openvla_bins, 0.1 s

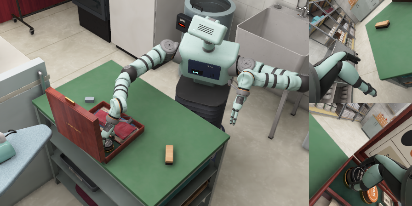R -226 198 1619, -4 74 67, -63 50 -59, 44, tips 14 9 104, 18 66 105, 3 67 106. L 399 66 1686, -3 74 68, 34 -63 70, 81, tips 13 11 103, 18 -89 104, 3 -90 105. Base. Camera 2100, 4 -74 -67

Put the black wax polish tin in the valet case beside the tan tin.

128 129 129 128 128 127 94 128 128 128 128 128 128 128 128 128 128 128 128 128 128 128 254 128 128 128 128 128 128 128 128 128 128 128 128
